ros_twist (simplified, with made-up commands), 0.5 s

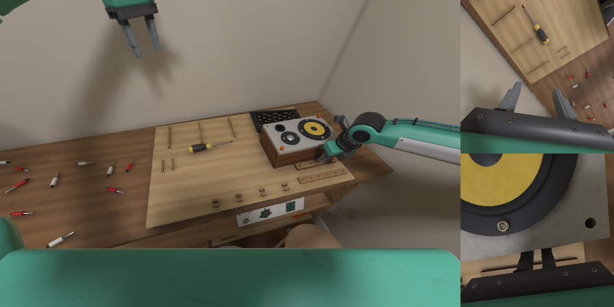R 509 -381 40, 20 5 -98, 23 -97 0, 14. L 648 237 386, 0 0 -100, -87 50 0, 58. Base. Head 0 50. Camera 131 -1 538, 63 0 -77, 0 -100 0

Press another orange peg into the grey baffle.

right_twist: {linear: {x: 0.000, y: 0.001, z: 0.046}, angular: {x: 0.00, y: 0.00, z: 0.00}}
right_gripper: {position: 0.000}
left_twist: {linear: {x: 0.000, y: 0.000, z: 0.000}, angular: {x: 0.00, y: 0.00, z: 0.00}}
left_gripper: {position: 0.058}
cmd_vel: {linear: {x: 0.000, y: 0.000}, angular: {z: 0.000}}
head: {pan: 0.00, tilt: 0.00}
